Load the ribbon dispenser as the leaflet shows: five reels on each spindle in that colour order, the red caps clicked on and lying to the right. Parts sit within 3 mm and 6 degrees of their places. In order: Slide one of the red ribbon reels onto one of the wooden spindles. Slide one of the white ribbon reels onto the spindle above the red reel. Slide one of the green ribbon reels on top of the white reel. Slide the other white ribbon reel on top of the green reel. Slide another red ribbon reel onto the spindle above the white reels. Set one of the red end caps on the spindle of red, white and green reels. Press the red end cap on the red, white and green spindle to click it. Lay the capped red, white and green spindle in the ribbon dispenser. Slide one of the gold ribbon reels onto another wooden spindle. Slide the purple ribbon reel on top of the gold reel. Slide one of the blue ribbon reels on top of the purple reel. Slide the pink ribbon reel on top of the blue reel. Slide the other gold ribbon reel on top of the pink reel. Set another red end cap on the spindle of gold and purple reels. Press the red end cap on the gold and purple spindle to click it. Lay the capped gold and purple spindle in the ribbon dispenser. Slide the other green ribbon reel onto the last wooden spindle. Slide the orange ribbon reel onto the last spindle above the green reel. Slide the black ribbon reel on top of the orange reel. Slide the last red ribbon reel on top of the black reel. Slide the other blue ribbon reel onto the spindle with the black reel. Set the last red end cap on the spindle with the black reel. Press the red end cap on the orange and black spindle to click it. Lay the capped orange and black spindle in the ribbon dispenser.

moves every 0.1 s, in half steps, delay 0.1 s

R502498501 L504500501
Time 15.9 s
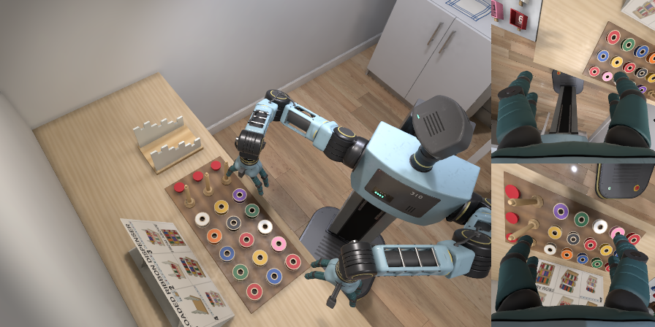C559 R512765397500600500585500448112t519434631i519566631m481566631r481434631e537742462 L569741306500600500415500553112t519566631i519434631m481434631r481566631e644700316

B499498499
B498492496
B496485491
B493477487
L498498507 B491470483
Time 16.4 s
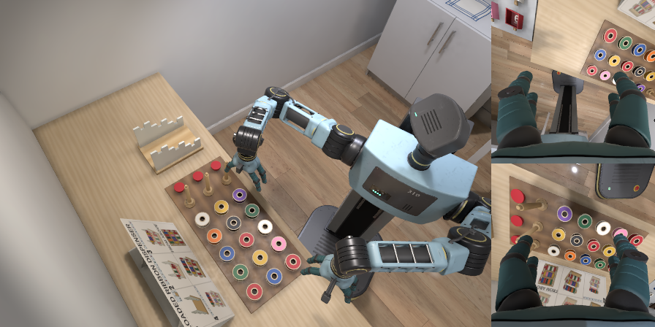C559 R510764403500600500584500446112t519434631i519566631m481566631r481434631e535742466 L565741310500600500416500554112t519566631i519434631m481434631r481566631e641700319

B489463480
B487457476
B485452473
B484448470
B483445469
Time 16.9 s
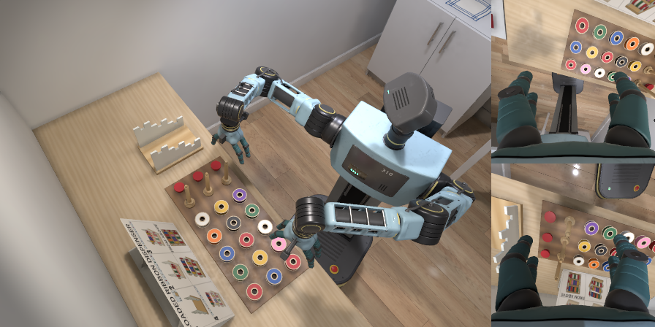C559 R495765432500600500579500439112t519434631i519566631m481566631r481434631e527742491 L543741335500600500421500561112t519566631i519434631m481434631r481566631e621700336

B482442467
B482441467
B482441466
B482442467
B482443468
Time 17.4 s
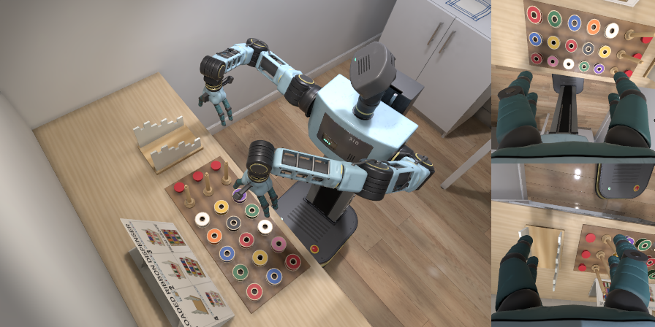C559 R481765472501600500572500431112t519434631i519566631m481566631r481434631e519742529 L517741370500600500428500569112t519566631i519434631m481434631r481566631e593700364

B483446470
B484450471
B486454474
B488460477
B490466481
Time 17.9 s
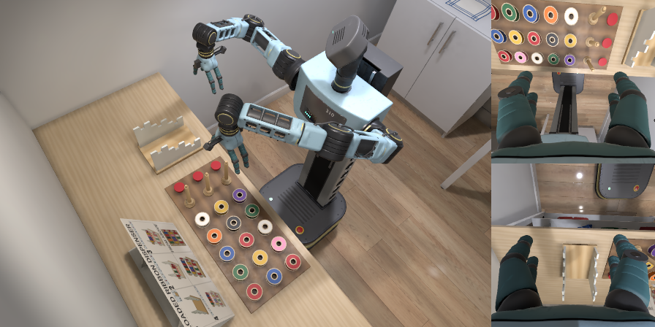C559 R471765513501600500564500423112t519434631i519566631m481566631r481434631e515742565 L496740407500600500436500577112t519566631i519434631m481434631r481566631e571700393

B492473485
B494480489
B497488493
hold
hold
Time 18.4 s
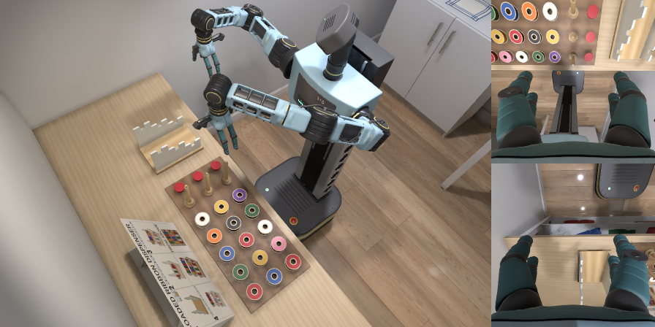C559 R468765532500600500560499420112t519434631i519566631m481566631r481434631e514742582 L487740426500600500440500580112t519566631i519434631m481434631r481566631e561700407

hold
hold
hold
hold
hold
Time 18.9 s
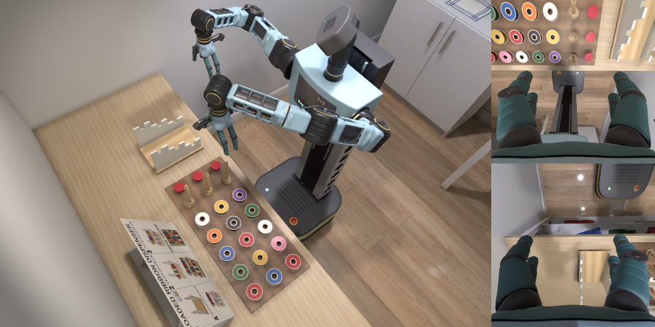C559 R468765531500600500560500420112t519434631i519566631m481566631r481434631e515742582 L488741425500600500440500580112t519566631i519434631m481434631r481566631e561700407

hold
hold
R504498499
hold
hold
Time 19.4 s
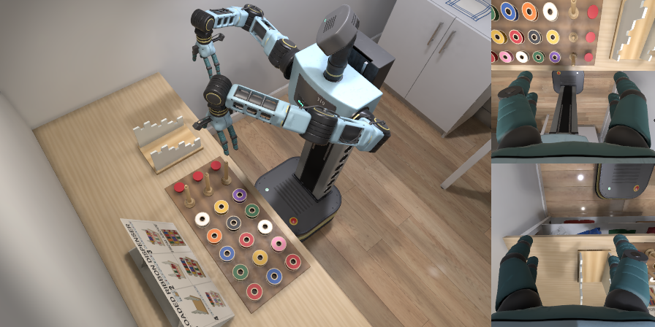C559 R468765531500600500560500420112t519434631i519566631m481566631r481434631e514742582 L488741425500600500440500580112t519566631i519434631m481434631r481566631e561700407

hold
R504496499 L504498499
R504486499e500488500 L504488499e497490503
R502472499e500474500 L504472499e497476503
R502462499e500460500 L504460501e499464502
R504462499e500460500 L504462501e499464502
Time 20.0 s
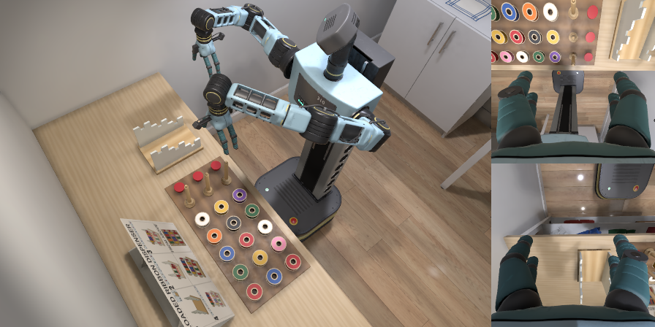C559 R468763531500600500560500420112t519434631i519566631m481566631r481434631e514741582 L487739425500600500440500580112t519566631i519434631m481434631r481566631e561699408

R504474499 L504474499e497476503
L504488499
hold
hold
L513514480505486503500t500495500i500505500m500505500r500495500
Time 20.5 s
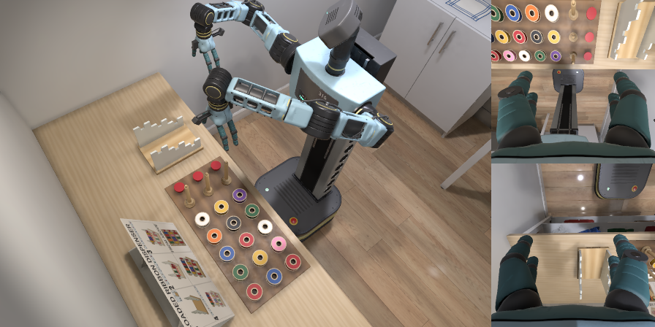C559 R468758531500600500560500420112t519434631i519566631m481566631r481434631e515736582 L488734425500600500440500580112t519566631i519434631m481434631r481566631e561694407

L521534457511472503500t500488500i500512500m500512500r500488500
L533562431518454505500t500488500i500512500m500512500r500488500
L538580415522446504500t500489500i500511500m500511500r500489500
L538592415522444504500t500489500i500511500m500511500r500489500
L536592421520448505500t500498500i500501500m500501500r500499500
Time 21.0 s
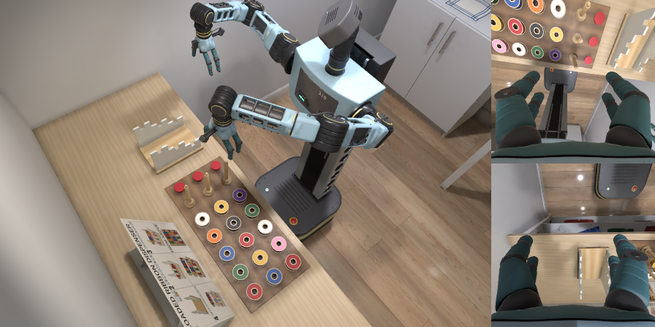C559 R468758531501600500560500420112t519434631i519566631m481566631r481434631e514736582 L491742416497600508425493566091t519553631i519446631m481446631r481554631e567694394

L529578440518450505500t500491501i500514501m500514501r500486501
R503498503 L523560456520450505500t500496500i500503500m500503500r500496500
L519550464522444504500t500496499e542514457
L519550466524440506500t500498499i500503499m500503499r500497499
L519556464524434506500t500486498i500523497m500523497r500477497
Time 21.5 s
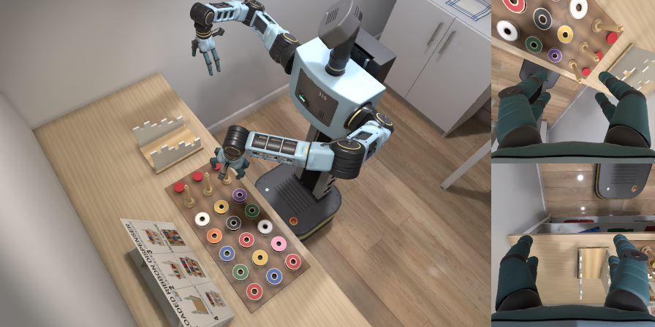C559 R468758532501600500560500420112t519434631i519566631m481566631r481434631e515736583 L496758404488597519407483532073t519544632i519455632m481455632r481545632e578699379

L521560463525432508500t500501500i500501499m500501499r500499499
L521564463525434508500t500503501
L519564466525436508500t500508500r500511500
L517558470522446506500t500503500i500494500m500494500
L514550475518456505500
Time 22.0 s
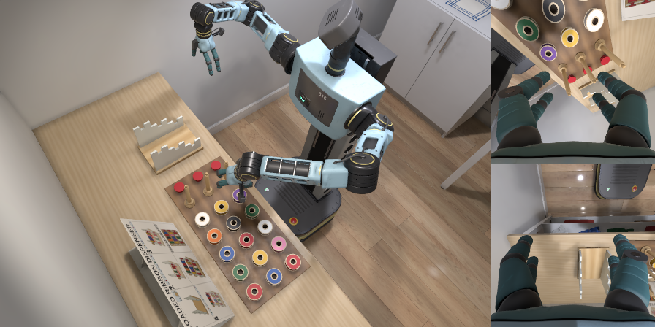C559 R468758531501600500560500420112t519434631i519566631m481566631r481434631e515736583 L499769397474593527404477487067t519543631i519460631m481460631r481540631e588703370

L514548475516458504500
L515552473518452503500
L518558468520444505500e533526478
L520560467524438506500e540542472
L520558467525434508500e546552471
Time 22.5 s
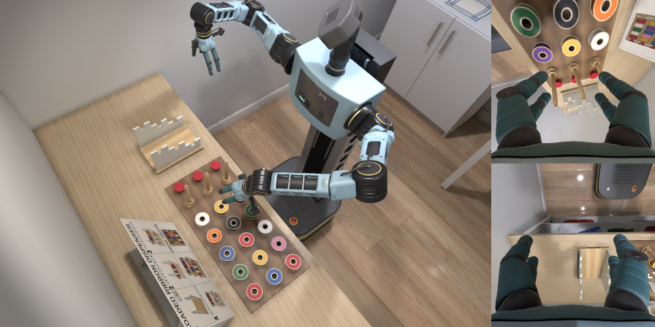C559 R468758532501600500560500420112t519434631i519566631m481566631r481434631e515736583 L501781392462588528415478451072t519544631i519456631m481456631r481544631e594707366

L520554467525432508500e546556473
L517546470525434508500e542550478
L515540473523440508500e539544483
L516542469521450507500e532542487
L520548461516460504500e530540489
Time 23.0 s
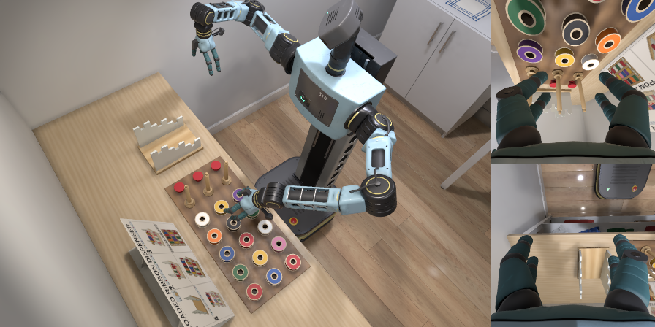C559 R468758531501600500560500420112t519434631i519566631m481566631r481434631e515736583 L504793384445581520451488413072t519544631i519456631m481456631r481544631e603717361

L527558441514464504500e539550489
L534564422513466503500e541554491
L537556417511466503500e538542494
L534540428509472504500
L523520454507480502500
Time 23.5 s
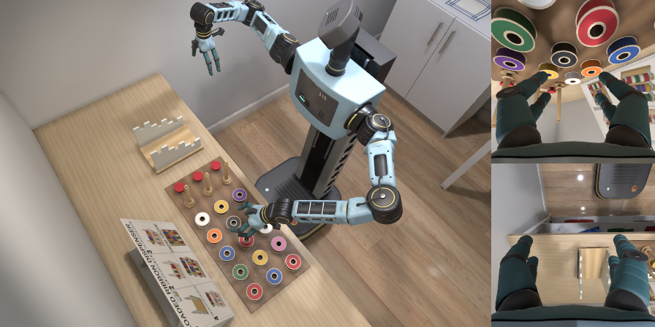C559 R468758531501600500560500420112t519434631i519566631m481566631r481434631e515736582 L508803374439578513474497403072t519544631i519456631m481456631r481544631e611727358

L513508478
hold
hold
hold
hold
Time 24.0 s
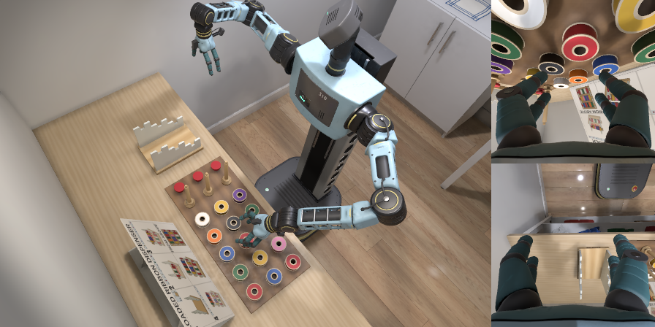C559 R468758531500600500560500420112t519434631i519566631m481566631r481434631e515736583 L511807366437577510485500401072t519544631i519456631m481456631r481544631e614728358

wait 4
L502498501
hold
hold
L504516491
L504534484
L503552482
L503558489
L502556493
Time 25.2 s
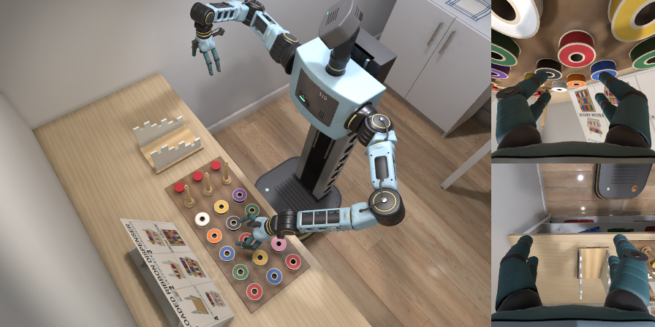C559 R468758531500600500560500420112t519434631i519566631m481566631r481434631e515736583 L511811364437577510485500401072t519544631i519456631m481456631r481544631e613731358

L503548497
L504530499
hold
hold
hold
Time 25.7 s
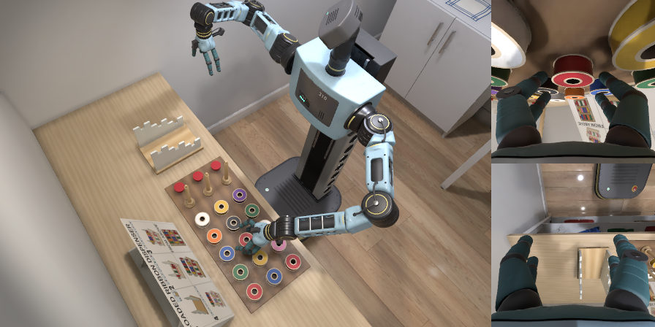C559 R468758531500600500560500420112t519434631i519566631m481566631r481434631e515736583 L511820363437577510485500401072t519544631i519456631m481456631r481544631e610735359

hold
Lt500488500i500512500m500512500r500487500
hold
Lt500488500i500512500m500512500r500488500
Lt500498500i500503500m500503500r500497500
Lt500491498i500515497m500514497r500486497
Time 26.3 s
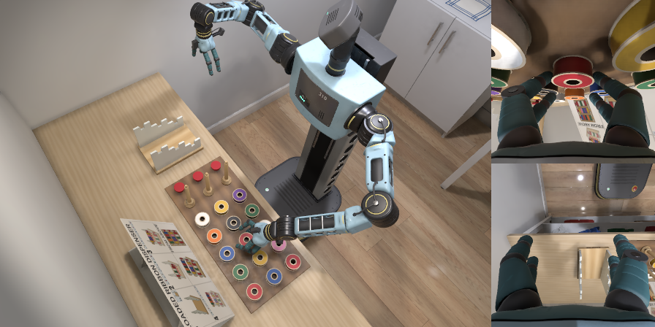C559 R468758531500600500560500420112t519434631i519566631m481566631r481434631e515736583 L511820363437577510485500401053t519534631i519465631m481466631r481533631e610735359

Lt500483496i500528493m500525493r500475493
Lt500478494i500534489m500531490r500469490
Lm500522492r500478492
L501486504t500476494i500536488m500514495r500487495
L498462509500504500500t500481496i500530492m500500501r500500501
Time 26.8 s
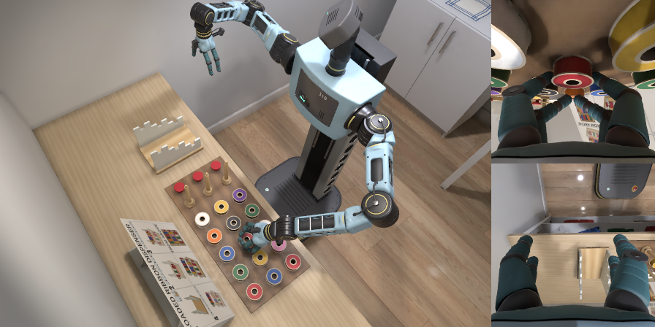C559 R468758531500600500560500420112t519434631i519566631m481566631r481434631e515736583 L511820363437577510485500401049t519532630i519467631m481493624r481506624e610735359

L492434525500506500500t500485498i500523495m500494504r500506504
L486414547500508500500t500489499i500518497m500490505r500510505
L480406570500510500500t500491499i500515498m500488504r500512504e498450501
L474408586500512500500t500493499i500512498m500488503r500512503
L471416595500514500500t500494499i500511499m500490502r500510502
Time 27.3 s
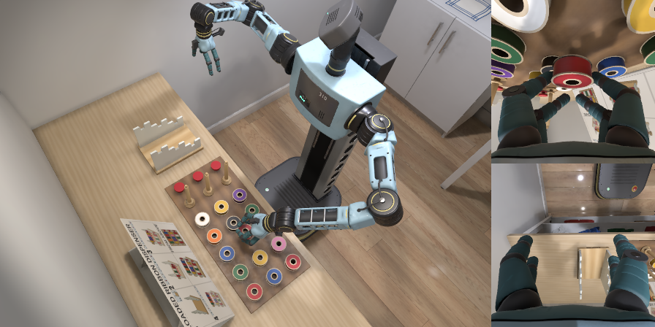C559 R468758531500600500560500420112t519434631i519566631m481566631r481434631e515736583 L510810368437577511482500402050t519532631i519466631m481488628r481512628e611729358

L471426595500512500500t500493499i500513498m500495501r500505501
L476440584500510500500t500489498i500518497m500503499r500497499
L481454567501508502500t500484497i500525494m500512496r500488496
L483462559501506502500t500481496i500530492m500516494r500484494
L484464561501506502500t500482496m500512496r500488496
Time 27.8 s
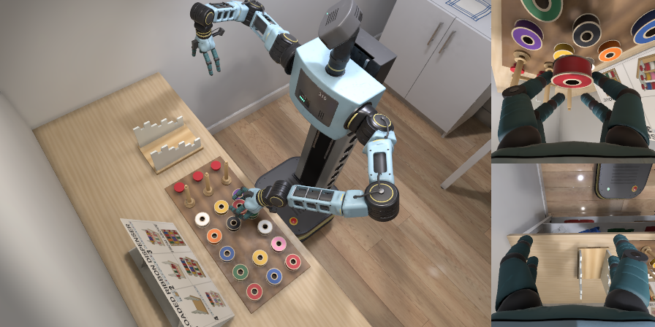C559 R468758532501600500560500420112t519434631i519566631m481566631r481434631e514736582 L504793387438577516474500403050t519532631i519466631m481481629r481518629e606722359

L477456575500508500500t500485497i500526494m500503499r500497499e460474511
L472448593500512500500t500488498i500520496m500494503r500506503e449468516
L467442607502512499500t500491498i500516497m500489504r500511504e439466521
L465442614502512501500t500493499i500513498m500488504r500512504e433468527
L466446615t500494500i500511499m500489503r500511503
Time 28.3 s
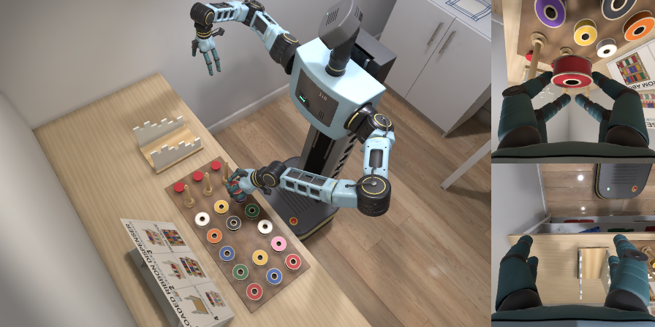C559 R468758531500600500560500420112t519434631i519566631m481566631r481434631e514736582 L498784404439577520468500405049t519531631i519466631m481487627r481513627e598717362

L466450615501506502500t500492499i500513498m500494501r500505501
L471460604500506500500t500489498i500518497m500502499r500498499
L476470586t500485497i500524495m500511497r500489497
L485482558t500483496i500526493m500513496r500488496
L493490533t500484497m500509497
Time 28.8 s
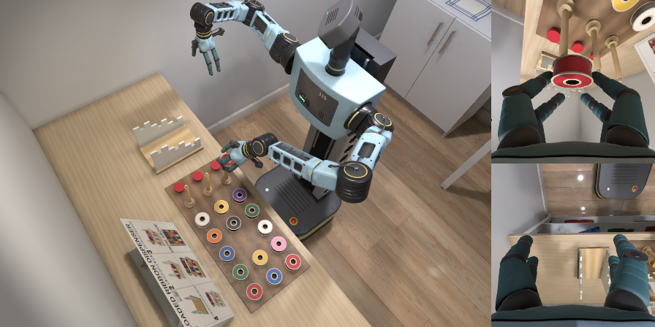C559 R468758532500600500560500420112t519434631i519566631m481566631r481434631e515736582 L492775424440577523464500407050t519532631i519466631m481479629r481520629e584712369

Lt500486497i500522495m500501499r500499499
Lt500489498i500518497m500494502r500506502
Lt500492499i500514498m500490503r500510503
Lt500493499i500512498m500489503r500510503
hold
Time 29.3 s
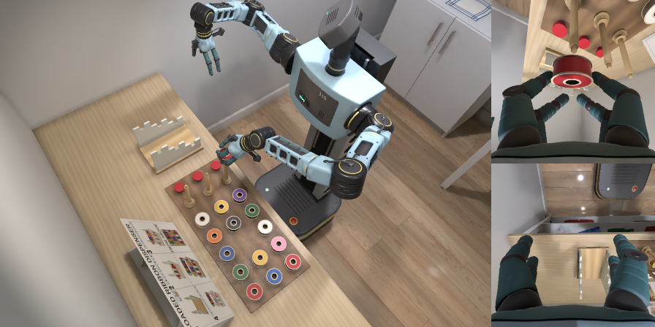C559 R468758531500600500560500420112t519434631i519566631m481566631r481434631e515736582 L490774430440577523464500407050t519532631i519466631m481485628r481515628e581711371

Lt500491498i500516497m500499500r500501500
Lt500487497i500522495m500508498r500493498
Lt500483496i500527493m500513496r500487496
Li500528492m500512496
Lt500484497i500526494m500506498r500494498
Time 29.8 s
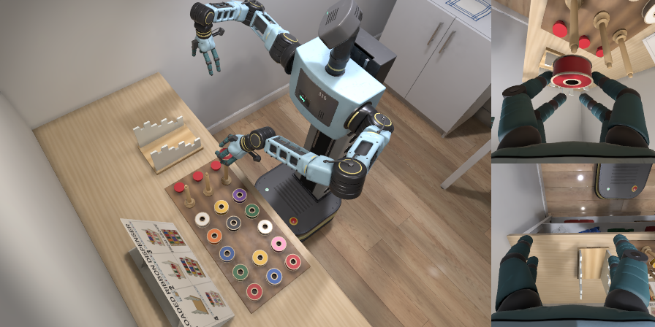C559 R468758532501600500560500420112t519434631i519566631m481566631r481434631e515736583 L490774430440577523463500407049t519531631i519466631m481484628r481515628e581711371

Lt500487498i500522495m500498501r500502501
Lt500490499i500517497m500492503r500508503
L504498499t500492499i500514498m500489504r500511504
Lt500493499i500512498m500489503r500511503
L506500498i500511499
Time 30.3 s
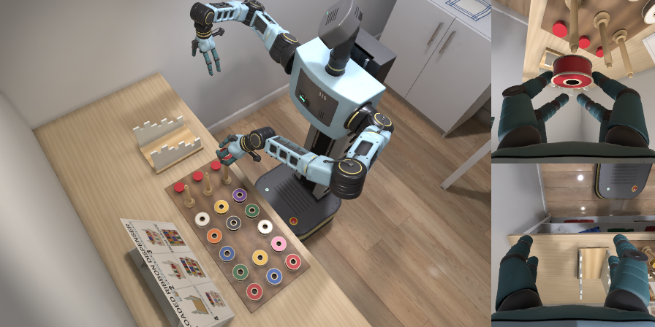C559 R468758532501600500560500420112t519434631i519566631m481566631r481434631e515736583 L490774430440577523463500407050t519532631i519466631m481484628r481515628e581711371

L504500499t500491499i500515498m500499500r500501500
Lt500488498i500521496m500506498r500494498
Lt500484497i500527494m500513496r500487496
Li500527493
L504502499t500485497i500523494m500505498r500495498e499494502
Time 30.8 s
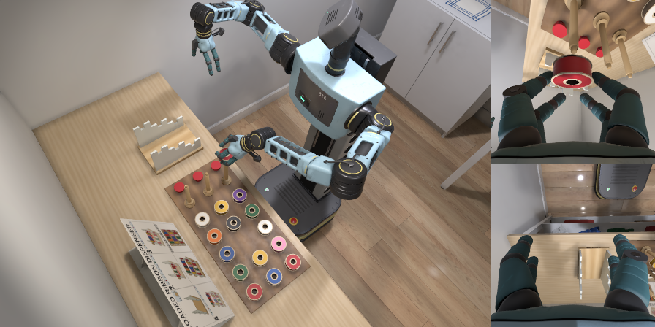C559 R468758532500600500560500420112t519434631i519566631m481566631r481434631e515736582 L490774430440577523463500407050t519532631i519466632m481483629r481517628e581712371

L503518497t500487498i500520496m500497501r500503501
L503536495t500490499i500516497m500492503r500508503
L503548497t500492499i500513498m500490503r500510503
L503550497501500502500t500493499i500511498m500491502r500509502
L504554499
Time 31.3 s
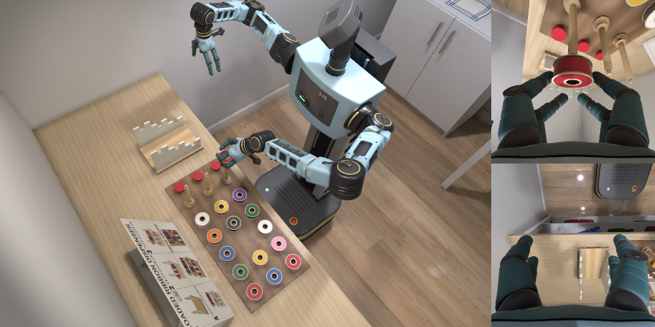C559 R468758532500600500560500420112t519434631i519566631m481566631r481434631e515736583 L490777430440577523463500407050t519532631i519466631m481484628r481515628e580713371

L504562499t500490498i500516497m500501500r500499500e486534502
L502580501t500486497i500522495m500508498r500492498e482546503
L502598501t500482496i500528493m500514496r500486496e479558506
L504612499t500483496e481572505
Re498500499 L504616499t500485497i500524494m500504498r500496498e483578507
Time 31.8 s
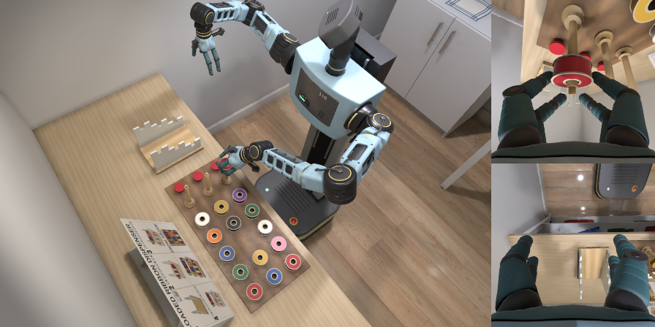C559 R468758532500600500560500420112t519434631i519566631m481566631r481434631e515736583 L490793429440576524463500407049t519532631i519466631m481484628r481515628e577721371

L504604499t500489498i500519496m500495501r500505501e490576507
L506584500t500491499i500516497m500490503r500510503e492564508
L506552500t500493499i500513498m500489503r500511503e497542505
L504526501t500494499i500512498m500491503r500509503e495520505
Lt500491499i500514498m500497501r500503501
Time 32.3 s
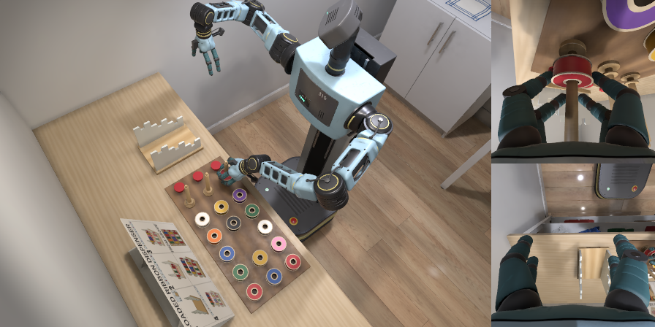C559 R468758531500600500560500420112t519434631i519566631m481566631r481434631e515736583 L490813429440576524463500407050t519532631i519466631m481482628r481517628e575735372

Lt500488498i500519496m500504499r500496499
Lt500483496i500526493m500513496r500488496
Lt500483496i500527493r500488496
Lt500491499i500514498m500503499r500497499
Lt500501500i500499500m500492502r500507502
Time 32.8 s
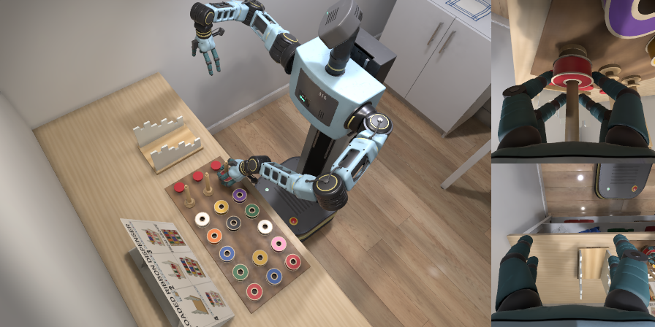C559 R468758532500600500560500420112t519434631i519566631m481566631r481434631e515736583 L490814430440576524463500407049t519532631i519466631m481487627r481512627e575736373

Lt500503500i500497500m500488503r500512503
Lt500505500i500496500m500488502r500512502
Lt500510500i500490500m500480502r500521502
Lt500513500i500487500m500478502r500522502
Lt500507500i500492500r500519502
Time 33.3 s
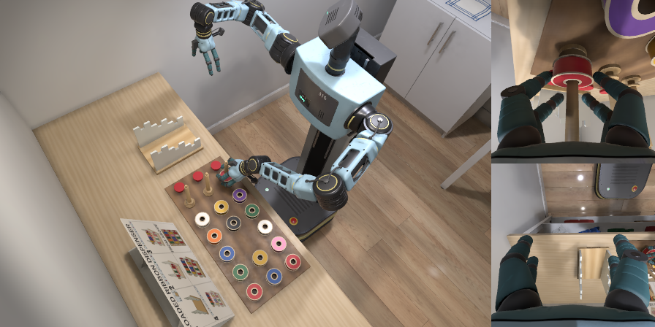C559 R468758532501600500560500420112t519434631i519566631m481566631r481434631e515736583 L490814430440576524463500407057t519536631i519463631m481478629r481522629e575736373

Li500499500m500488501
Lr500506500
Lm500497500
hold
L502498499
L516494491
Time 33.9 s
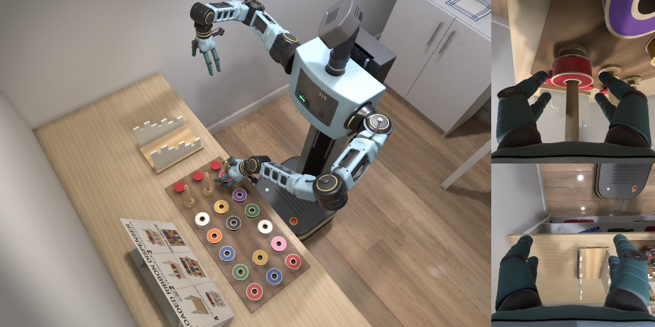C559 R468758532501600500560500420112t519434631i519566631m481566631r481434631e515736583 L490814430440576524463500407073t519544631i519456632m481456631r481544631e575736373

L540490480
L559484459500498500500
L569476433e573468455
L552472413500496500500e568454460
L520470401500496500500
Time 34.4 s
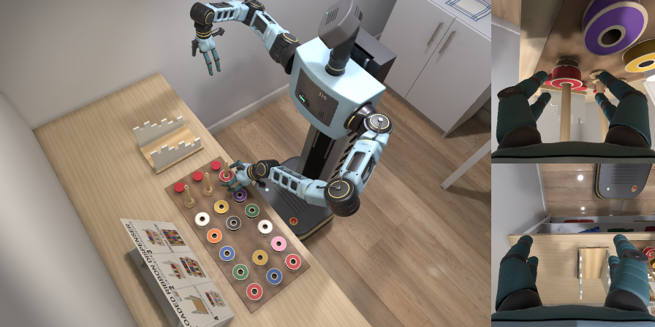C559 R468758531501600500560500420112t519434631i519566631m481566631r481434631e515736583 L499811422439576523464500407072t519544631i519456632m481456631r481544631e583734367

L491476407499496498500
L475480424499496498500
L465486435e493476504
L455488436500496500500e489498505
L438494426e478510510
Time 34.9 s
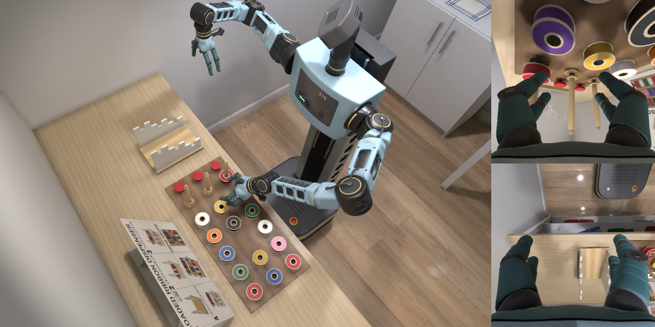C559 R468758532501600500560500420112t519434631i519566631m481566631r481434631e515735583 L496807405440577522467500406072t519544631i519456632m481456631r481544631e588725364

L421500416500496500500e467528515
L404510415498496501500
L396520419
L405528433
L421530449
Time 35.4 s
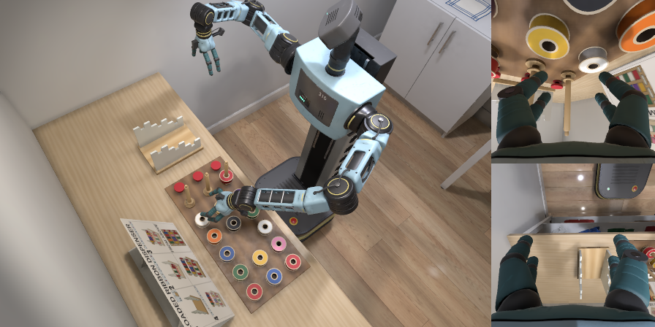C559 R468758531500600500560500420112t519434631i519566631m481566631r481434631e515736583 L477809389440577520468500405072t519544631i519456632m481456631r481544631e581732368

L448526469501498502500
L473516485
hold
R504498499
hold
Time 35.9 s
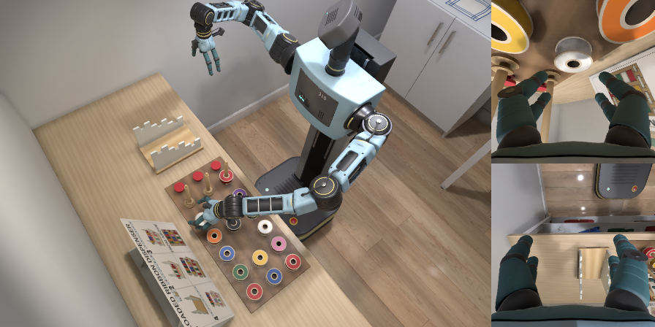C559 R468758532500600500560500420112t519434631i519566631m481566631r481434631e515736583 L468813384439577520469500405072t519544631i519456632m481456631r481544631e573742375

hold
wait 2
L502516499
L502532499
L502542499
L502540499
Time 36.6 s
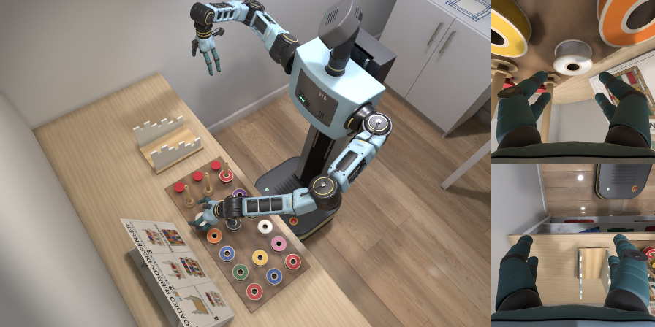C559 R468758531500600500560500420112t519434631i519566631m481566631r481434631e515736583 L468815384439577520469500405072t519544631i519456632m481456631r481544631e573744376

L502526499
L504514499
hold
hold
hold
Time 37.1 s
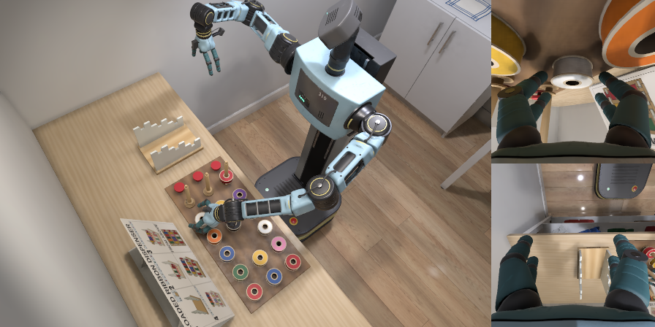C559 R468758531500600500560500420112t519434631i519566631m481566631r481434631e515736583 L468820384439577520469500405072t519544631i519456632m481456631r481544631e572748377

Lt500495500i500505499m500506500r500494500
Lt500489500i500511499m500512500r500488500
Lt500489500r500488500
Lt500488500i500512500m500512500r500488500
Lt500497500i500506500m500505500r500494500
Lt500490498i500518497m500515497r500485497
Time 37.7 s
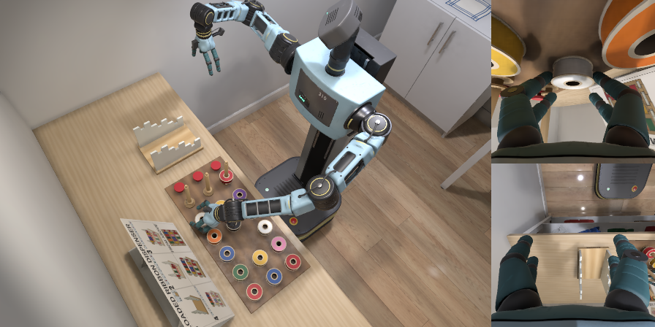C559 R468758531501600500560500420112t519434631i519566631m481566631r481434631e515736583 L468820383439577520469500405054t519534631i519464631m481467631r481533631e572748377

Lt500482495i500530492m500525492r500475492
Lt500478493i500535489m500529489r500472489
L502494501t500476493i500537487m500524490r500477490
L502470501t500478494i500535489m500510496r500490496
L505442503t500482496i500529492m500498502r500502502
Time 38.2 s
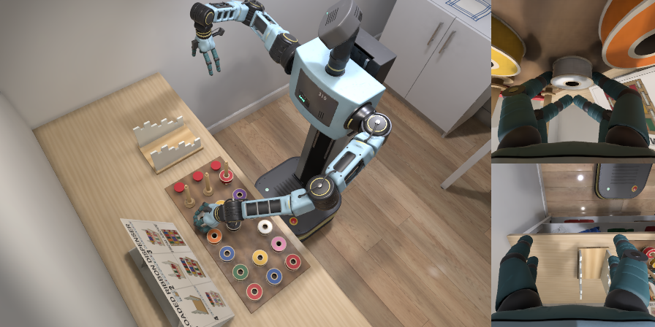C559 R468758531501600500560500420112t519434631i519566631m481566631r481434631e515736583 L468820384439577520469500405049t519532630i519466631m481494623r481506623e572747377

L507408510t500486498i500524495m500493504r500506504
L512386520500502500500t500489499i500519497m500490505r500509505
L518374534500504500500t500491499i500516497m500489504r500511504
L526374547t500492499i500514498m500490503r500510503
L530390554500506500500
